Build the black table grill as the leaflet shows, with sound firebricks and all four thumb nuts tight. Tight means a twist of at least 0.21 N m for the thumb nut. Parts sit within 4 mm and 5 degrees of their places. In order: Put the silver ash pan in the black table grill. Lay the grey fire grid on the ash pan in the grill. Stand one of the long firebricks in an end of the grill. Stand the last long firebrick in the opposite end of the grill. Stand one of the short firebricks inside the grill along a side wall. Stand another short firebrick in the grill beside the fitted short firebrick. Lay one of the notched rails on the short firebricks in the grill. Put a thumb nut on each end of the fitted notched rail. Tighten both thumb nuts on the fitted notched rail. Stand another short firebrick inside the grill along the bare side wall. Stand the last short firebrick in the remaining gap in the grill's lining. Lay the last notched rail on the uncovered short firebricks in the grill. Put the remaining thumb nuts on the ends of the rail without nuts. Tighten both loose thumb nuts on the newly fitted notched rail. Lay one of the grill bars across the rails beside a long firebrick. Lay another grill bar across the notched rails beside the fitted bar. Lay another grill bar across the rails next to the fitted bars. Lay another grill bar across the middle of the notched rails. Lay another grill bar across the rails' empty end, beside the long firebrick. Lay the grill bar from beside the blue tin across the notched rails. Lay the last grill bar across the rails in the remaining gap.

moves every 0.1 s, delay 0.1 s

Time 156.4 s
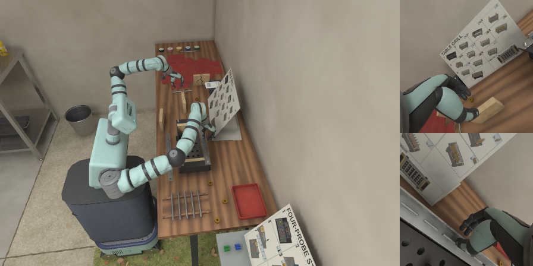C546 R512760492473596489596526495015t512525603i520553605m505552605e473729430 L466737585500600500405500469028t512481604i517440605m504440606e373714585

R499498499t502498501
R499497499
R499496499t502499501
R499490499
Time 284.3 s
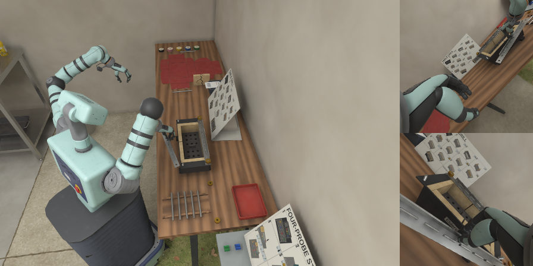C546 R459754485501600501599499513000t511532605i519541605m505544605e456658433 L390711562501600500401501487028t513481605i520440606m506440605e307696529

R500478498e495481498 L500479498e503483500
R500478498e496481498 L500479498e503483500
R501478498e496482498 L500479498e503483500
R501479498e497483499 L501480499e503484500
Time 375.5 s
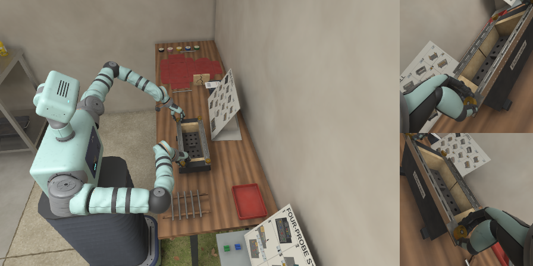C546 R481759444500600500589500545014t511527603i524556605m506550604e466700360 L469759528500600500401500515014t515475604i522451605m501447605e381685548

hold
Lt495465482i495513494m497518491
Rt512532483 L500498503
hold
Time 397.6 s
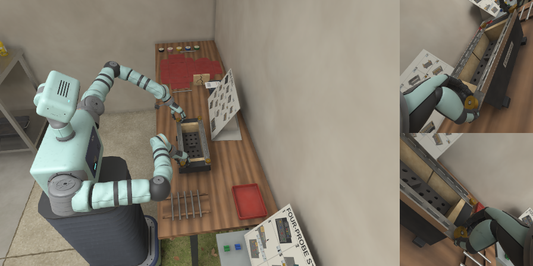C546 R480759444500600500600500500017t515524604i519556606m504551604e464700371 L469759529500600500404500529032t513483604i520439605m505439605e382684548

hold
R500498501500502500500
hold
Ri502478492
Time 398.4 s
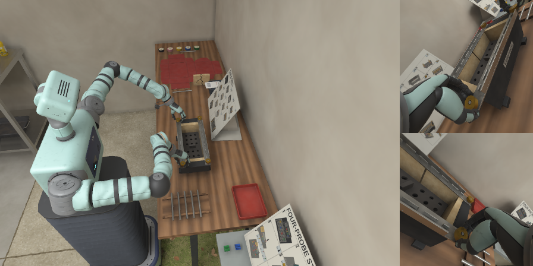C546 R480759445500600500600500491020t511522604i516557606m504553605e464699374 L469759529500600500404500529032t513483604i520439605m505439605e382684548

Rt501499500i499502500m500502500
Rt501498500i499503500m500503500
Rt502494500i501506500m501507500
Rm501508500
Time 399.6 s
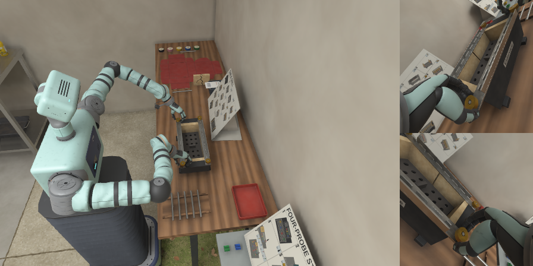C546 R480759445500600500599500514032t513517604i520561605m505562605e465700369 L469759529500600500404500529032t513483604i520439605m505439605e382684548

R499499499500483500500
R499499499500483500500
R499499499500483500500
R499498498500483500500
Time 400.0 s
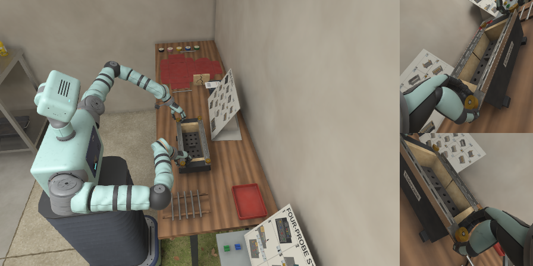C546 R480759445500600500592500539032t513517604i520561606m505562605e465702363 L469759529500600500404500529032t513483604i520439605m505439605e382684548

R499498499501483501500
R499499499501483501500
R500499498500484500500e500498491
R499498499500484500500
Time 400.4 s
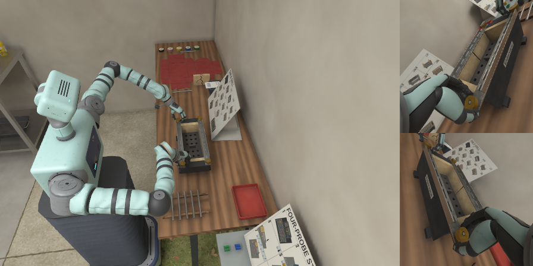C546 R480759445500600500579500562032t513517604i520561606m505562605e466702357 L469759529500600500404500529032t513483604i520439605m505439605e382684548

R499498499500483500500
R499499499501483500500
R499498499501487500500
hold
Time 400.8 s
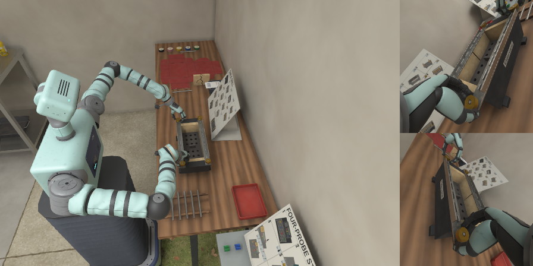C546 R480759445500600500561500579032t513517604i520561606m505562605e466701353 L469759529500600500404500529032t513483604i520439605m505439605e382684548

hold
R499499499500500500500
Rt500505500i500494500m500496500
hold
Rt500505500i500494500m500496500
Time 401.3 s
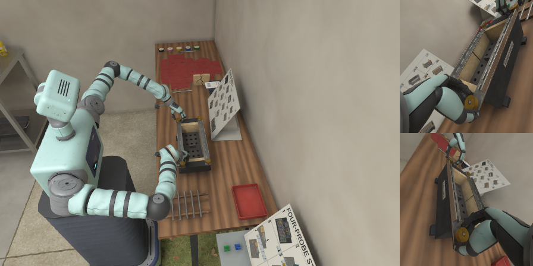C546 R480759445500600500559500581028t513519604i520559606m505560605e466701353 L469759529500600500404500529032t513483604i520439605m505439605e382684548

Rt500504500i500499499m500496500
Rt500504500m500496500
Rt500505499i499494499m500498500
Rt502519494i498487497m500492497
Rt503526489i497483495m499488494
R499499498500504500500t503525490
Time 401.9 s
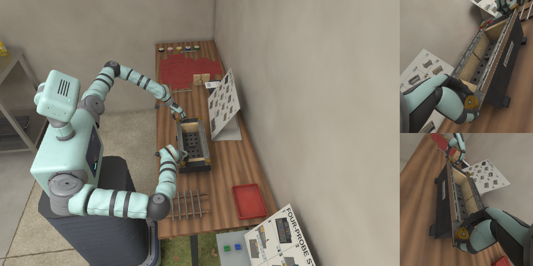C546 R480759445500600500559500581020t513524604i521556606m505556605e466701353 L469759529500600500404500529032t513483604i520439605m505439605e382684548

R499498498500511500500t503525490i497483495m500488495
R499498499500516500500
R499498499500518500500t504526489i498481494m500488496
R499498499500519500500t505525490i498483494m499489496
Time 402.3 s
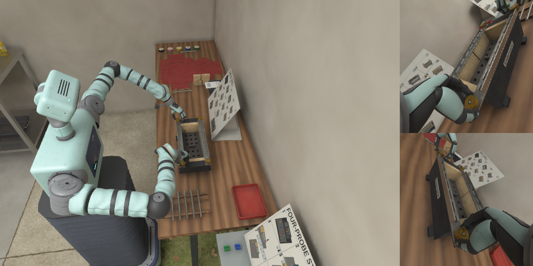C546 R480759445500600500572500569018t511525604i520556606m506555604e466701354 L469759529500600500404500529032t513483604i520439605m505439605e382684548

R499498498500519500500t506527489m499488495e501497513
R499498498500514500500t508530486i496482493m500487494
Rt510533484i495481492m500485493
Rt512534482i495480492m499484492
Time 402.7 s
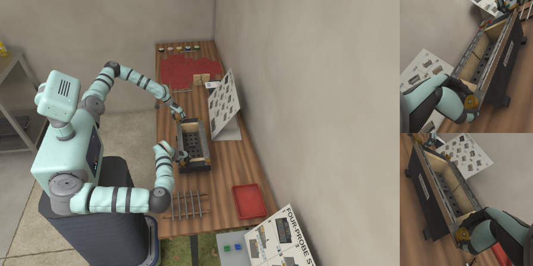C546 R480759445500600500586500551017t507525603i522554605m506555604e466701359 L469759529500600500404500529032t513483604i520439605m505439605e382685548

R499498498500501499500t513534482
hold
hold
hold
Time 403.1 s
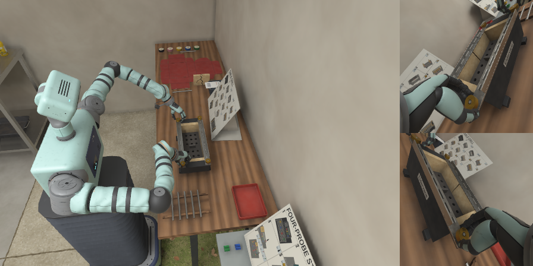C546 R480759445501600500586499551017t507526603i519555606m504555604e466701359 L469759529500600500404500529032t513483604i520439605m505439605e382684548

R500498498500506500500
R500498498500511500500t514534482
R500498498499508500500
hold
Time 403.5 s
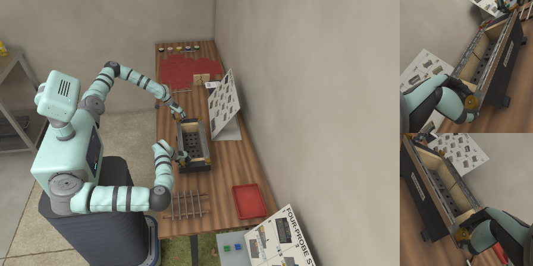C546 R480759445500600500590499543017t506526603i519555606m504555604e466701361 L469759529500600500404500529032t513483604i520439605m505439605e382684548

Rt516534482m500484493
hold
Rt513527488i499483494m501488495
Rt505510498i500494499m501496499
R499498498t499500500i499500500m501501500
Rt499499500i499502500m499502500
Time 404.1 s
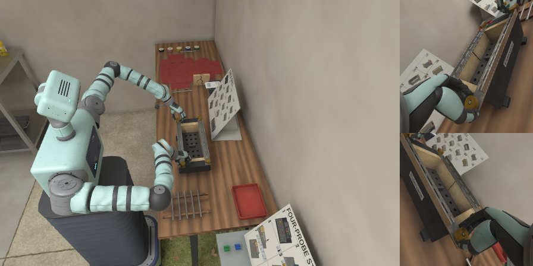C546 R480759445500600500591500542017t507525604i520555606m505555604e466701361 L469759529500600500404500529032t513483604i520439605m505439605e382684548

R499499498500501500500t500499500i499502500m499502500
Rt500498500i499502500m499502500
Rt502493500i499505500m500505500
Rt504493500i500506499m501506500
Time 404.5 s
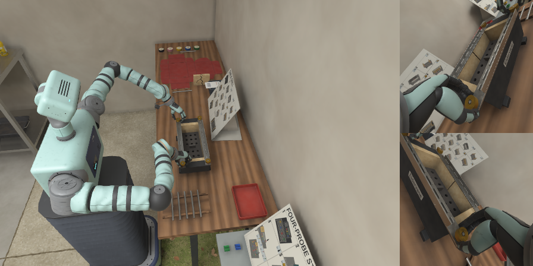C546 R480759445500600500591500541022t506523604i519558606m504557605e466701361 L469759529500600500404500529032t513483604i520439605m505439605e382684548

Rt505495500m501504500
Rt505498500i501501499m501501500
R499497500i501499500m501499501 L499497499
R499492499i501498500 L499492499
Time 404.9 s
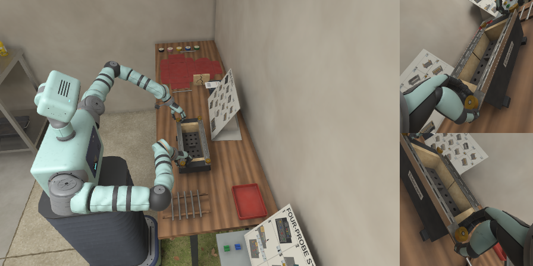C546 R480759445500600500591500541034t510517604i519563605m504562605e466701361 L469759529500600500404500529032t513483604i520439605m505439605e382684548

R499487499 L499486498
R499484498t501500501 L499484498
R499484498 L499485499
R499490499 L499490499
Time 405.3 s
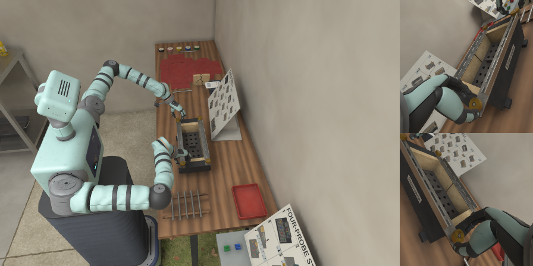C546 R480755445500600500591500541032t512517604i520562605m505561606e466698361 L469755529500600500404500529032t513483604i520439605m505439605e381682548

hold
L499498499
hold
hold
hold
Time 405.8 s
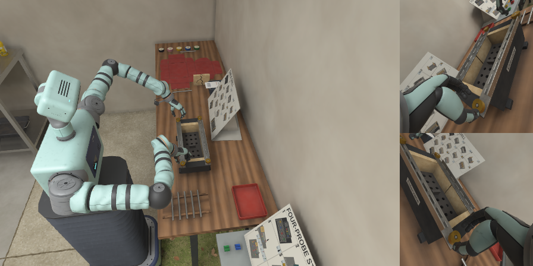C546 R480753445500600500591500541032t513517605i520562605m505561606e466697361 L469753529500600500404500529032t513483604i520439605m505439605e380681548

R498498499
hold
R499498499
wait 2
Lt500501501i500498501m500499500
R499498499 Lt499507502i500491502m500495501
Lt499516501i499485501m499486501
